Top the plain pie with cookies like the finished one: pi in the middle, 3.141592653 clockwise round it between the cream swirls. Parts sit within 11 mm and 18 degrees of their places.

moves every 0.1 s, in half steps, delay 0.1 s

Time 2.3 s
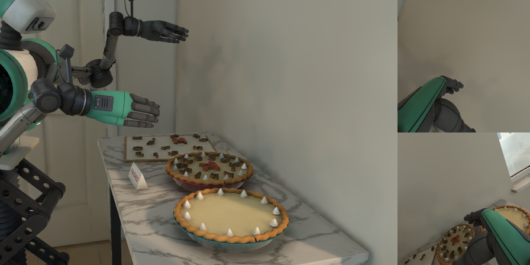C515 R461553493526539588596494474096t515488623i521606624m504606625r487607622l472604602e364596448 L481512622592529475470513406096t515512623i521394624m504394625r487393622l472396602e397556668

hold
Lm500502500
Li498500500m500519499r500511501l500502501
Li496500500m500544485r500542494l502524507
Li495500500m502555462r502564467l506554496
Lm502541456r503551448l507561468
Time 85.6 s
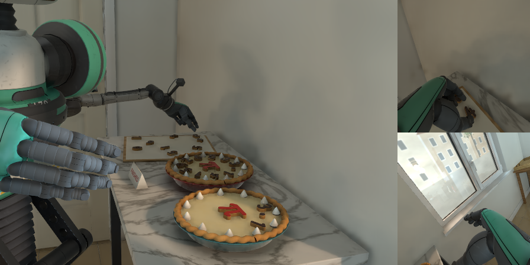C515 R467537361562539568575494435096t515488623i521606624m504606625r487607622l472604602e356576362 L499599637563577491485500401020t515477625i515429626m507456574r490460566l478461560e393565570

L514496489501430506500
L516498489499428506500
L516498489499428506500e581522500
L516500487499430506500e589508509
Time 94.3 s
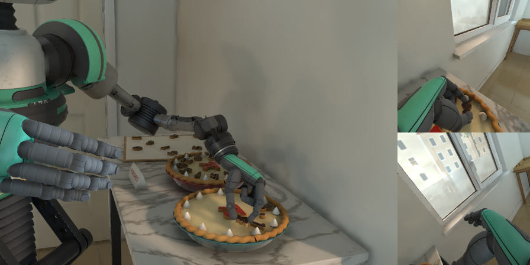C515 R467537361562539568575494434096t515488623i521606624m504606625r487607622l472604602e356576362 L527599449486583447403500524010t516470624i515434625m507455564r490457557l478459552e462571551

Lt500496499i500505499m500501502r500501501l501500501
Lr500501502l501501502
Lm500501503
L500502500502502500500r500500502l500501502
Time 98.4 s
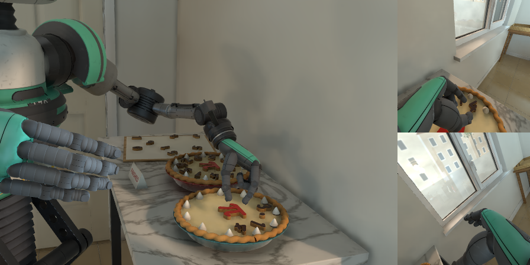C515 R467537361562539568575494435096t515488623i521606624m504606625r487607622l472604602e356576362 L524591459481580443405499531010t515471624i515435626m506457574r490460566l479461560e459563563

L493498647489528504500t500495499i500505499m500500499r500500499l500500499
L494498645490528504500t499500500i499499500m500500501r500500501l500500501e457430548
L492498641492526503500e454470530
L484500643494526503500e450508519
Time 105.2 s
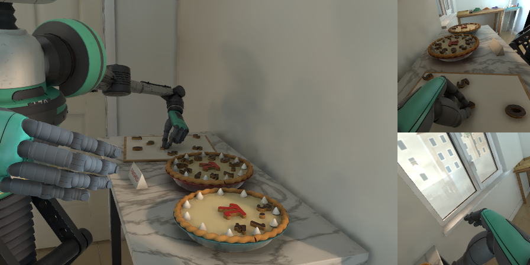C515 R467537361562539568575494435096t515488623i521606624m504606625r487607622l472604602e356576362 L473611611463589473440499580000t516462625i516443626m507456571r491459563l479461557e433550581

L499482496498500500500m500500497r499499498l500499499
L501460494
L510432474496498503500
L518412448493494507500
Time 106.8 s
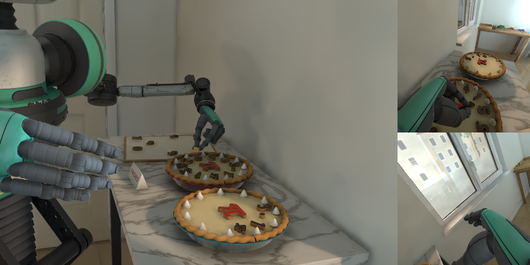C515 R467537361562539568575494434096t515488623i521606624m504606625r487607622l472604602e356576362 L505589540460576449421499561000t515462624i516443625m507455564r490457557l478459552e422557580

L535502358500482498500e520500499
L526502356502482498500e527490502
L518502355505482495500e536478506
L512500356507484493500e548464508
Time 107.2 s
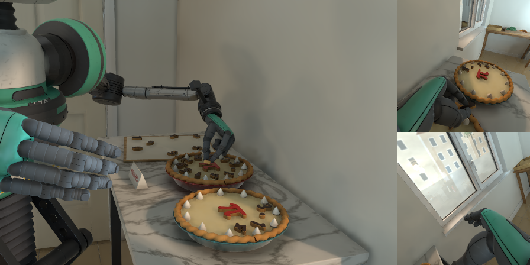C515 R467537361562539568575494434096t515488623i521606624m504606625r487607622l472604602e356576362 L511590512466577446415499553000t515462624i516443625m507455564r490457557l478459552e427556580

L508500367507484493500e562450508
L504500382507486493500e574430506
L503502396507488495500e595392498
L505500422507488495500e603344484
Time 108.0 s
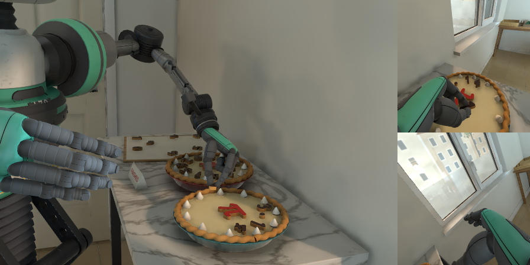C515 R467537361562539568575494435096t515488623i521606624m504606625r487607622l472604602e356576362 L512591473478583449408500539000t515462624i516443625m507455564r490457557l478459552e458519575

L504508438506492497500t500494499i501506498
L508520417510490496500t501496499i501505499m500501501r500501501l501501501e580488421
L510530405511490494500m500501502r500501502l501501502e589482402
L511532419511490494500t501495498m500501503e573486406
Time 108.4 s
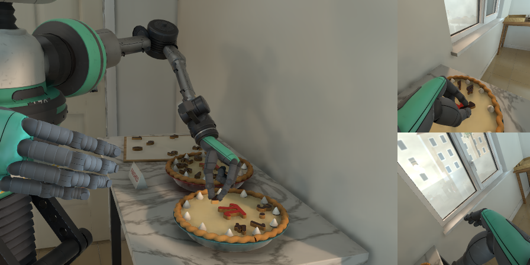C515 R467537362562539568575493434096t515488623i521606624m504606625r487607622l472604602e356576362 L513594459482586453406500535000t515462625i516443626m507456565r490458558l478459553e471515564

L510530450508492497500t500494498i501506498e547496429
L507516481504496497500t500493498i501507497m499500500
Li501506498m500500499l500500499
Lt500495499i500505499
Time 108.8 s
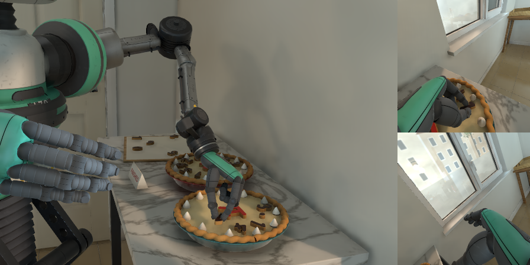C515 R467537361562539568575494434096t515488623i521606624m504606625r487607622l472604602e356576362 L514599449486589457405500532000t515462624i516443625m506456567r490458559l479460554e482513550

Lm500500501l500500501
Lt501495499r500500501
L500502498i501505498
L497506496e505496491
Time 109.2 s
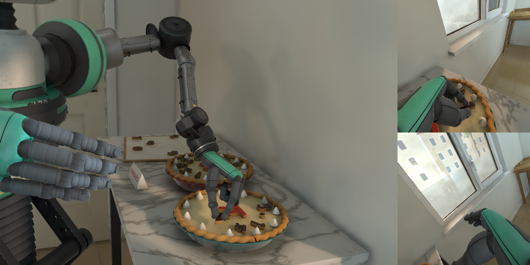C515 R467537361562539568575494434096t515488623i521606624m504606625r487607622l472604602e356576362 L514599450486589456405500532000t515462625i516443626m506456567r490458560l478460554e482513550

L495508497502498500500e506494489
L495508497e506492487
L498510498e506498487
L500512500e505500491
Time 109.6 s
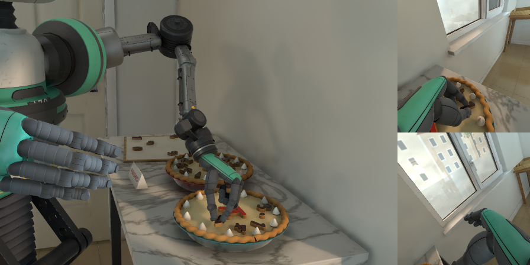C515 R467537361562539568575494434096t515488623i521606624m504606625r487607622l472604602e356576363 L513601449486589457405500531000t515462625i516443626m506456568r490458560l478460555e483512548

L502506498e504494489
L498510500e504496489
L498510500e504498489
L500504500e503492491
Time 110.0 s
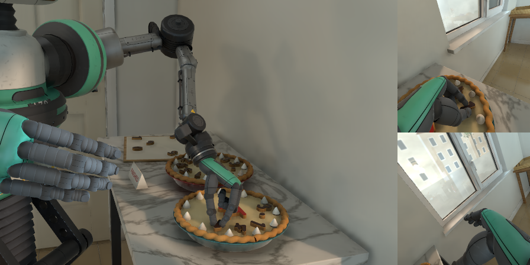C515 R467537361562539568575494434096t515488623i521606624m504606625r487607622l472604602e356576362 L513603449486589457405500531000t515462625i516443626m506456568r490458560l478460555e484511546

L500504500e503492491
L500504500e503496493
Le502498498
L500500500
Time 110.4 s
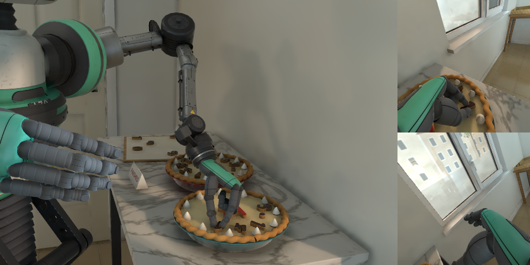C515 R467537361562539568575494435096t515488623i521606624m504606625r487607622l472604602e356576362 L513604449486589457405500531000t516462625i516443626m506456568r490458560l478460555e484510544

hold
hold
hold
hold
hold
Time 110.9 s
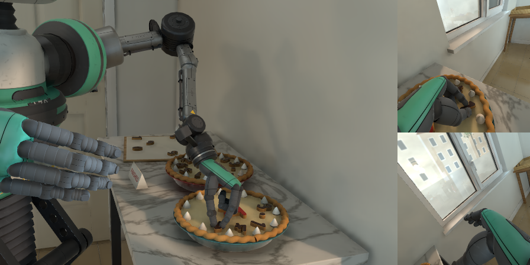C515 R467537361562539568575494435096t515488623i521606624m504606625r487607622l472604602e356576362 L513604449486589457405500531000t516462625i516443626m506456568r490458560l478460555e484510544

Lt500496499i501504499
L500498500t500499500i500501500
Lt500501500i500499500
L500496500t500501500i500499500
L500490500t500502500i500498500
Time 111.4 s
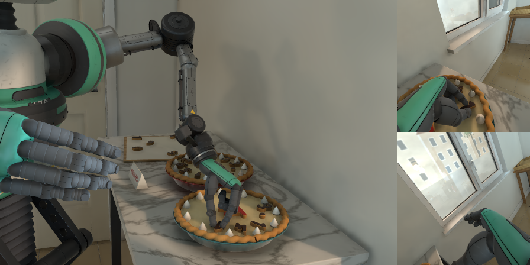C515 R467537361562539568575494435096t515488623i521606624m504606625r487607622l472604602e356576362 L513603449486589457405500531000t516463625i516442626m506456568r490458560l478460555e484510544

L498484502t500502500i499497500
L495474507t500504500i499496500
L494470513i499498500m500500502r500500502l500500502
L493472517m500501504l501501503
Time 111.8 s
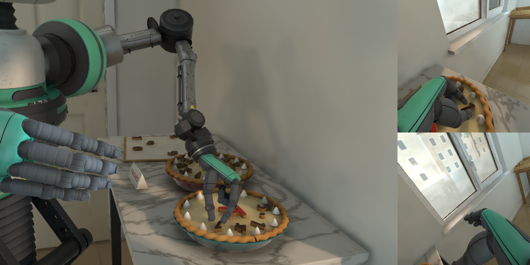C515 R467537361562539568575494435096t515488623i521606624m504606625r487607622l472604602e356576362 L513600450487589457405500531004t515466625i516439626m506456568r490458560l478460555e483508545

L493480517
L494490511t500500499m500501503r500500502l501501503
Lm500500502r500500502l500500502
Lm500500502r500500502
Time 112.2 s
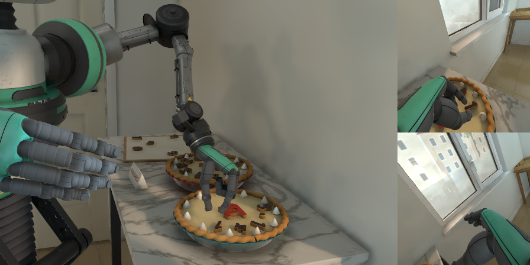C515 R467537361562539568575494435096t515488623i521606624m504606625r487607622l472604602e356576362 L512596453487589457405500531005t516467625i515438626m506457572r490458563l479461558e480504549

L500500500m500499502l500500501
Lr500501501
L498488500496500503500t500506500i500495499
L500470502492500503500t500511500i500490499r500501501
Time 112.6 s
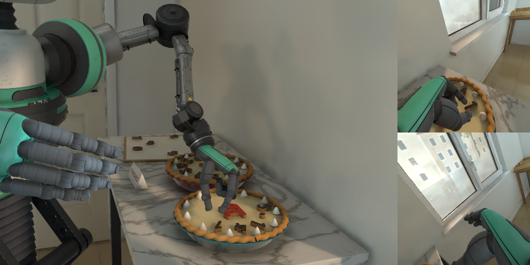C515 R467537361562539568575494435096t515488623i521606624m504606625r487607622l472604602e356576362 L512596453486589457405500531005t516467624i515438626m506456574r490459565l478461560e480504549

L505464530487490504500t500516501i500485500r500501501
L509474576479470506500t500512500
L509490600477460506500
L505498590482462503500
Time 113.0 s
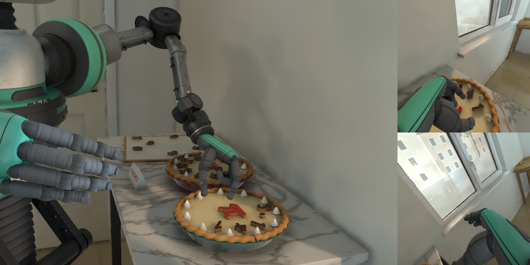C515 R467537361562539568575494435096t515488623i521606624m504606625r487607622l472604602e356576362 L513590462490583446402500518028t515483625i515424626m506456574r490460566l479461560e473506559

L506500572488470500500
L507502564490472500500
L507502562490472500500e394626559
L503502564490472500500
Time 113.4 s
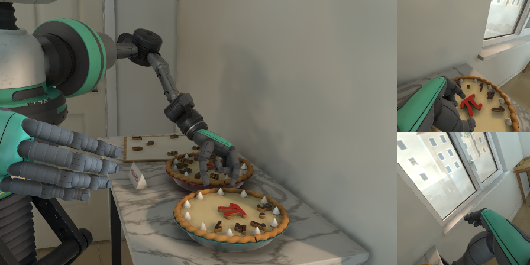C515 R467537361562539568575494435096t515488623i521606624m504606625r487607622l472604602e356576362 L515590476502578437400500497029t515484624i515423626m506456574r490460566l479461560e457522577

L500502571490472500500
L501502577490470500500
L500504583489466498500
L495502602489462496500
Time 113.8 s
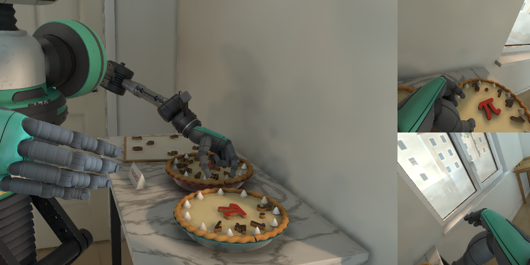C515 R467537361562539568575494435096t515488623i521606624m504606625r487607622l472604602e356576362 L516590490515573433403499477029t515484624i515423626m506456574r490460566l479461560e433547582

L485502626489458496500e345554472
L473502639491458495500e333556447
L460502637493462495500e339554424
L451502630495470497500e355540413
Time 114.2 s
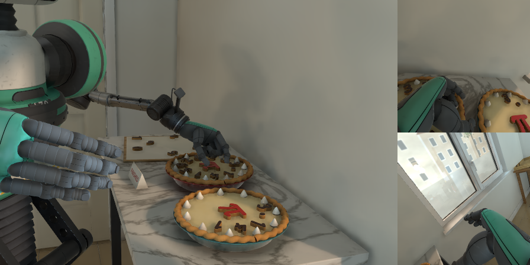C515 R467537361562539568575494435096t515488623i521606624m504606625r487607622l472604602e356576362 L514590515536567435413500451029t515484624i515423626m506456574r490460566l479461560e403559577

L444500625498476498500e376520414
L436500623498482500500e395502419
L429500620500486500500e412490426
L427502618502488502500e428488433
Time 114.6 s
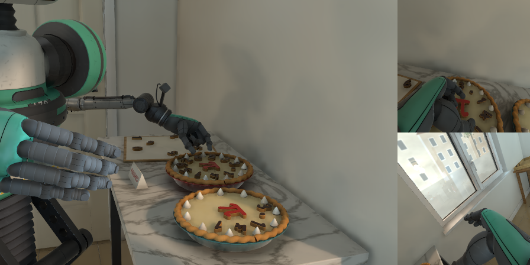C515 R467537361562539568575494435096t515488623i521606624m504606625r487607622l472604602e356576362 L502590541547565441422499438029t515484624i515423626m506456574r490460566l479461560e377563560

L425504618502488502500e447504430
L427508616502488502500e469526426
L428514616502488502500e482524442
L434524615503486504500e499530458
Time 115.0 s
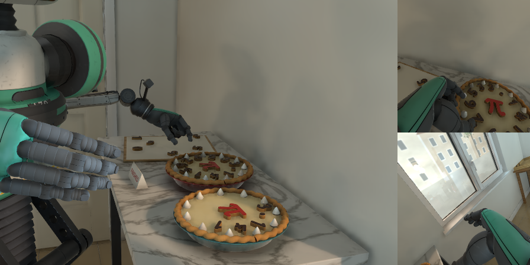C515 R467537361562539568575494435096t515488623i521606624m504606625r487607622l472604602e356576362 L488591565551567446427500431029t515484624i515423626m506456574r490460566l479461560e366564546

L440536614503484504500e506526475
L453552607503480504500e512524488
L466558595503478504500
L480550570503482504500
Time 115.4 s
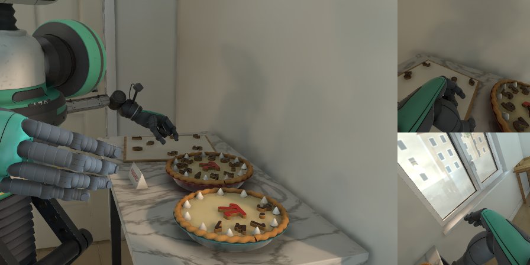C515 R467537361562539568575494435096t515488623i521606624m504606625r487607622l472604602e356576362 L477600588556569453436499423029t515484624i515423626m506456574r490460566l479461560e366569540

L488536547503488504500
L496518523
L499506506502496502500
hold
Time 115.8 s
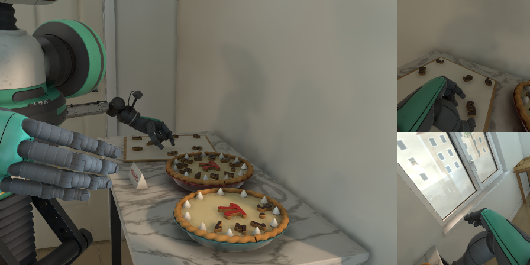C515 R467537361562539568575494435096t515488623i521606624m504606625r487607622l472604602e356576362 L475606597558570458442499418029t515484624i515423626m506456574r490460566l479461560e368571541

L500500498
hold
L502500500
L508502499
L512502498
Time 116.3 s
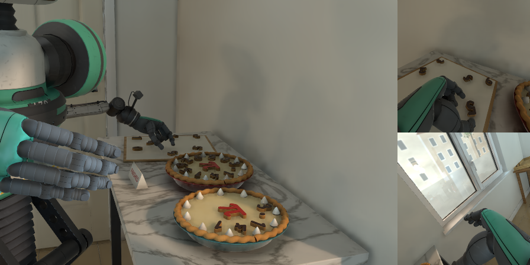C515 R467537361562539568575494435096t515488623i521606624m504606625r487607622l472604602e356576362 L475606596558570459443500418029t515484624i515423626m506456574r490460566l479461560e368571540

L512504498
L510504496
L510504496502500500500
L511504496
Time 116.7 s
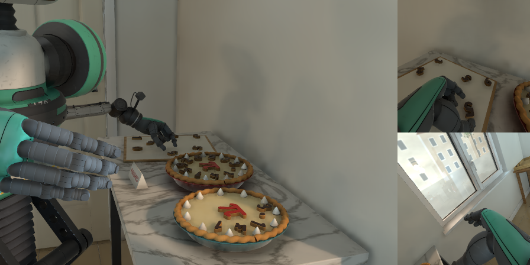C515 R467537361562539568575494435096t515488623i521606624m504606625r487607622l472604602e356576362 L477607596558570459443500418029t515484624i515423626m506456574r490460566l479461560e369572541

L511504496
L510506496
L508506499
L506508499
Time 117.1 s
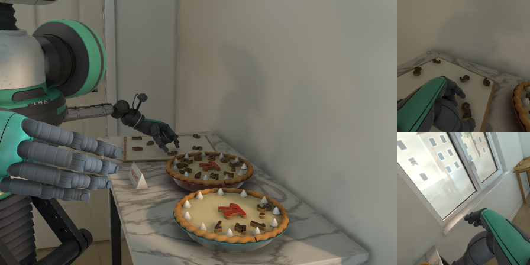C515 R467537361562539568575494435096t515488623i521606624m504606625r487607622l472604602e356576362 L479608595558571460443500418029t515484624i515423626m506456574r490460566l479461560e370572541

L504510499
L502510500
L500508500
hold
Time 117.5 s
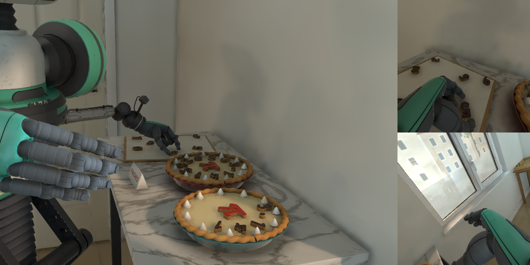C515 R467537361562539568575494435096t515488623i521606624m504606625r487607622l472604602e356576362 L480610595558571460443500418029t515484624i515423626m506456574r490460566l479461560e371573541

L498504500
L500506500
L500506500
L500506500
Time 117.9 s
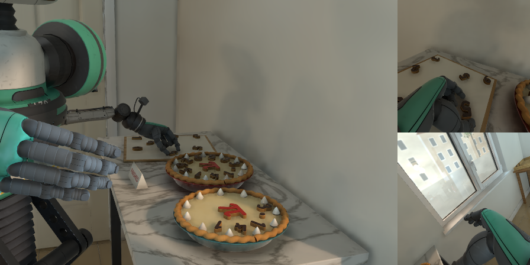C515 R467537361562539568575494435096t515488623i521606624m504606625r487607622l472604602e356576362 L480611595558571460443500418029t515484624i515423626m506456574r490460566l479461560e371574541

L500504500
L500504500
L500500500
Lt499500500
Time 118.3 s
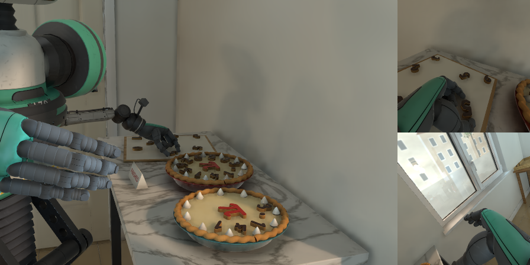C515 R467537361562539568575494435096t515488623i521606624m504606625r487607622l472604602e356576362 L480612595558571460443501418030t516484624i516423626m506456574r490460566l479461560e371574541

Li499499499
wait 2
Li500499500
Lt499497500i500503500
Lt500495500i500504500
hold
Lt499496500i500504500
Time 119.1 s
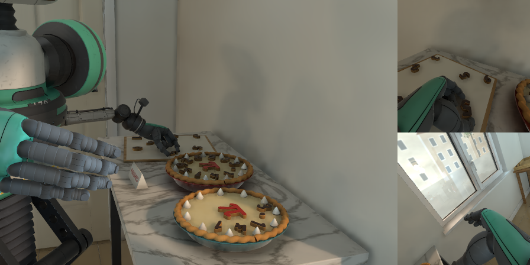C515 R467537361562539568575494435096t515488623i521606624m504606625r487607622l472604602e356576362 L480612595558571460443500418026t515481624i515425625m506456574r490460566l479461560e371574541

Lt499496500
Li500503500
Lt499496500i500503501
Lt499496500
Li501502500
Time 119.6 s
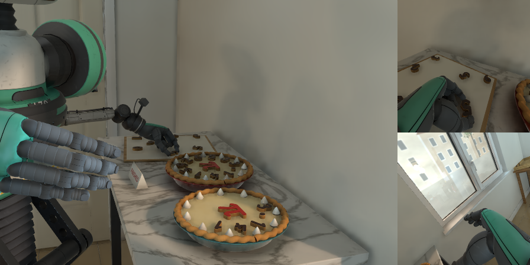C515 R467537361562539568575494435096t515488623i521606624m504606625r487607622l472604602e356576362 L480611595558571460443500418021t515478624i515428626m506456574r490460566l479461560e371574541

Lt501493498i501506498m500500497r500500497l501500497
Lt501495498
Lt500495499i500505499m500500497r500500497
Lm500500497r500500497l500500498
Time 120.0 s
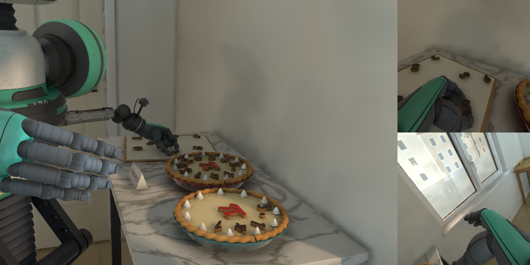C515 R467537361562539568575494435096t515488623i521606624m504606625r487607622l472604602e356576362 L480612595558571460443500418019t516477624i515429625m506456572r490460563l479461557e371574541

Lm500500497r500499498l500499498
hold
hold
L500486500500498500500
L502464500500496500500
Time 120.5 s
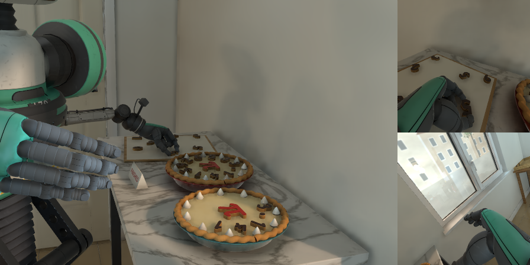C515 R467537361562539568575494435096t515488623i521606624m504606625r487607622l472604602e356576362 L480612595558571460443500418019t516477624i515428625m507456569r490459561l479460555e371574541

L502454498500482500500
L503462495500460502500e487502470
L503476493500440500500e496520450
L507488493500432500500e516542436
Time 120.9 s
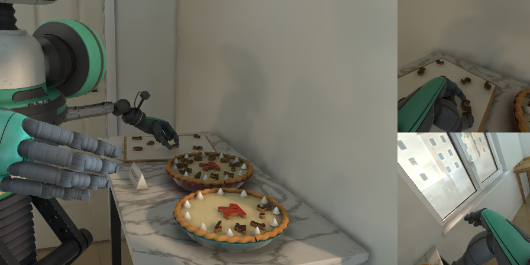C515 R467537361562539568575494435096t515488623i521606624m504606625r487607622l472604602e356576362 L480605595562571468454500411019t515477624i515428625m507456568r490459561l479460555e369573539

L507498493500430500500e537558431
L509500494502428500500t501494499i501506499m500500499r500499499l500500499e552560438
L509504494502430500500t501493499i501507499m500500498r500499498e557554456
L511508494502432500500t501492499i501508499l500499498e557544480
